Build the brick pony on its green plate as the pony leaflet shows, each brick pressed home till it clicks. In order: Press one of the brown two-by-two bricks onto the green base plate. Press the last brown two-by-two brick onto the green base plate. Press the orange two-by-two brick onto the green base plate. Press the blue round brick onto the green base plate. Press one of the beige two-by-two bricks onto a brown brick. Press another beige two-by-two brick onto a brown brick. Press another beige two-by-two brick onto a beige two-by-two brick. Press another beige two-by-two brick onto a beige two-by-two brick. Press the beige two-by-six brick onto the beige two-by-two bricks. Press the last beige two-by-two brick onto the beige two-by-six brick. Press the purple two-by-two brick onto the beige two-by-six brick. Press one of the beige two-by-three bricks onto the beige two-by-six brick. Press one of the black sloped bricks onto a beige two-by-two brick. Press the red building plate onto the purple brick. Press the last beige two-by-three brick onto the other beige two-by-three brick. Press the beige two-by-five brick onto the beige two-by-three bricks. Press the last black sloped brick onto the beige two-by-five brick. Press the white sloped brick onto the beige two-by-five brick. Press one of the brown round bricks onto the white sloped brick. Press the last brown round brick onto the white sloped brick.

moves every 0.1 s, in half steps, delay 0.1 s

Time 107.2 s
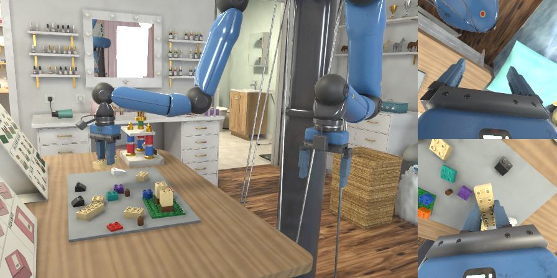C512 R422582530500600500407500537030e495529555 L575570461500600500576500435094e625526521

R590500430500462500500
R595500428500460500500
R595500428498458499500
R593500427499458497500
R594500425499460497500
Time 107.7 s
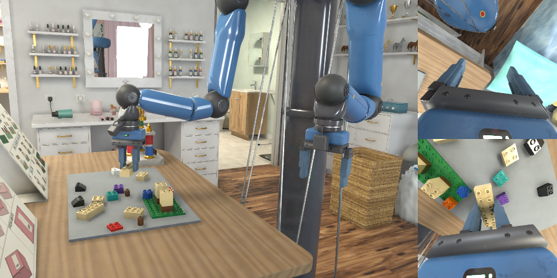C512 R445582511500600500400500503030e510532556 L575570461500600500576500435094e625526521

R592500424498460499500
R588500429500460500500
R580500437501464498500
R562500451499474497500
R540500468498484499500
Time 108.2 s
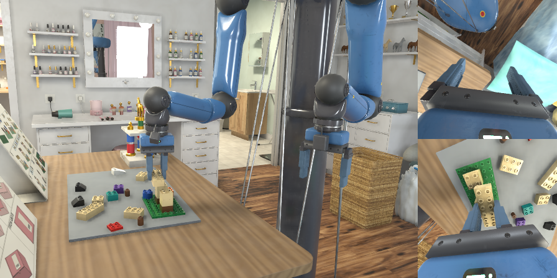C512 R467582493500600500405500470030e515533557 L575570460500600500576500435094e625526521

R519500484498492499500
R507500492
hold
hold
hold
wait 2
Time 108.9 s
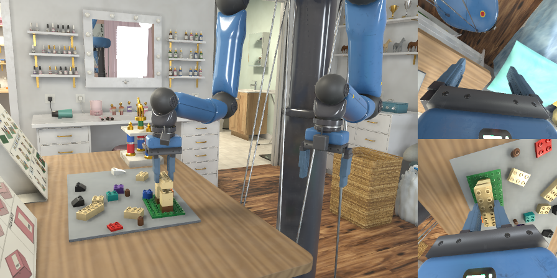C512 R470582491500600500406500466030e515533556 L575570461500600500576500435094e625526522

hold
R500500500500498500500
hold
R500498500
hold
R500500500
R500506500
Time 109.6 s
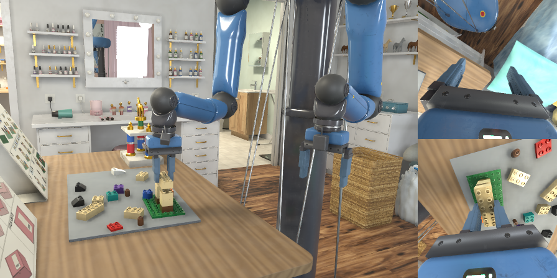C512 R470582491500600500406500465030e515533556 L575570461500600500576500435094e625526522

R500510500
R500510500
R500508500
hold
R499504502
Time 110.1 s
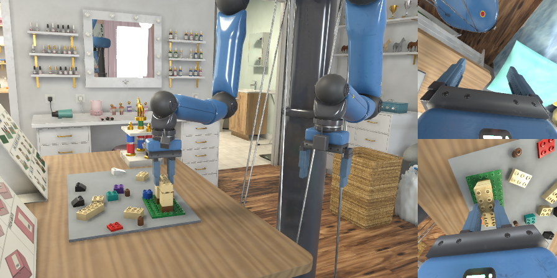C512 R470584491500600500406500465030e515533557 L575570461500600500576500435094e625526521

R500510500500498500500
R500516500
R500524500 L498500499
R499530502
R499528502
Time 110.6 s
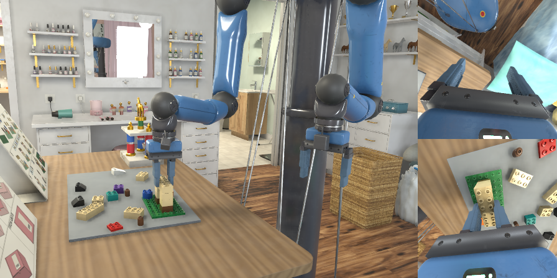C512 R470585491499600500406499465030e515533556 L576569461500600500576500435094e625526521

hold
hold
R500514500
R500502500501500498513
R500500500
hold
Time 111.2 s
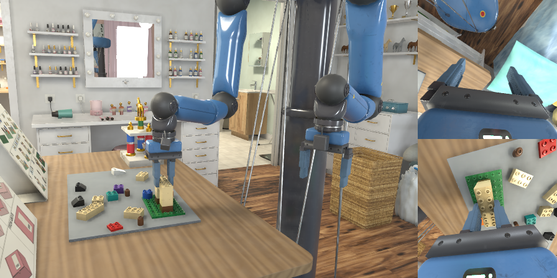C512 R470586491500600500406500465039e515533556 L575570460500600500576500435094e625526521

hold
R502494501
R502482501
R500468500
R497464501
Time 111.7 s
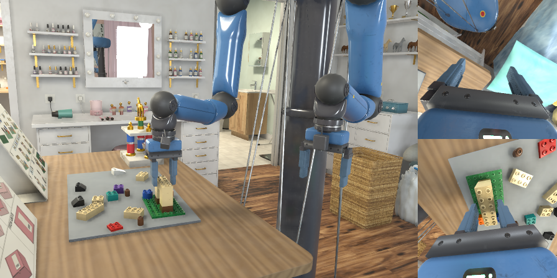C512 R470583491500600500406500465043e515533556 L575569461500600500576500435094e625526521

R493468502
R471480502500502500500
R445494504500504500500
R415508508500508500500
R391520509502510501500
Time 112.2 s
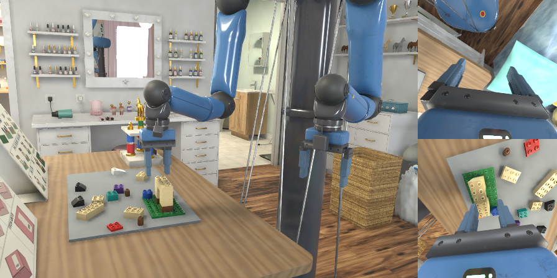C512 R458578492500600499405500468043e510532552 L575570461500600500576500435094e625526521

R382530510502510501500
R382538510500510500500
R389540510499510502500
R398540509499510502500
R424538507499508502500
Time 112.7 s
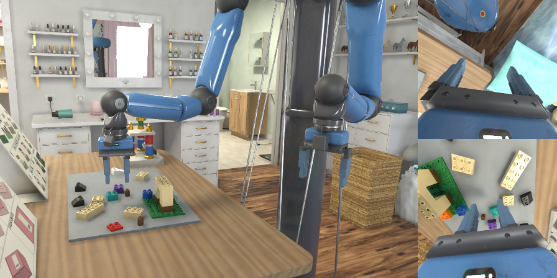C512 R427588495501600500402501478043e491526542 L575570460500600500576500435094e625526521

R451532505
R473522502
R489512500
hold
hold
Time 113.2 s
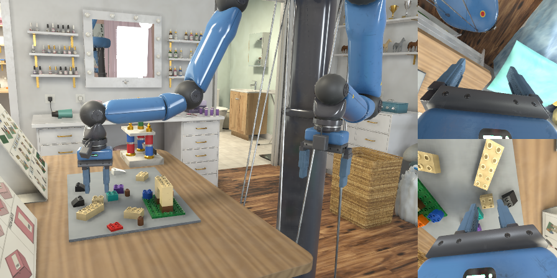C512 R420594496500600500402500479043e485523540 L575570460500600500576500435094e625526521

R502500501500502500500
hold
hold
R500508500
R502516501
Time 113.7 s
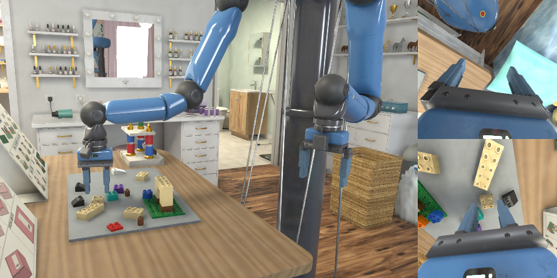C512 R420594496500600500402500480043e485523540 L575570461500600500576500435094e625526521

R502524501
R500530500
R500526500
R500518500
hold
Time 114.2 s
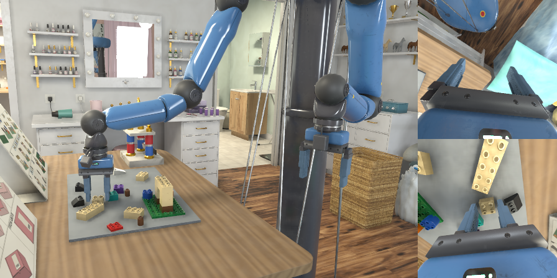C512 R420601496500600500402500480043e484522539 L575570460500600500576500435094e625526521

hold
R500500500500502500460
R500500500500502500460
R500498500500500500460
R500500500500500500465
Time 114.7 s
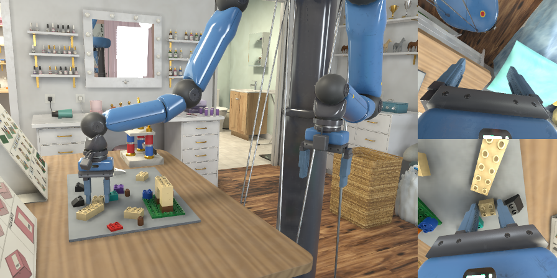C512 R420601496500600500402500481031e484522539 L575570461500600500576500435094e625526521

hold
hold
R500498500
R500486500
R502472501
R502460501
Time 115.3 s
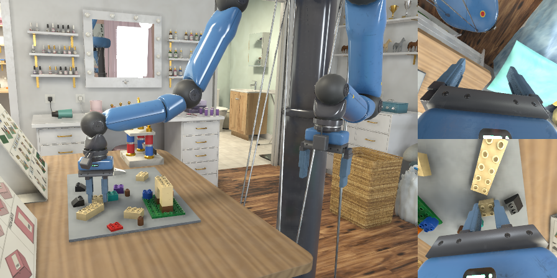C512 R420598496500600500402500481030e485523540 L575570460500600500576500435094e625526521

R507456498
R524456494500498500500
R547456490500494500500
R571458483500492500500
R590460479500492500500
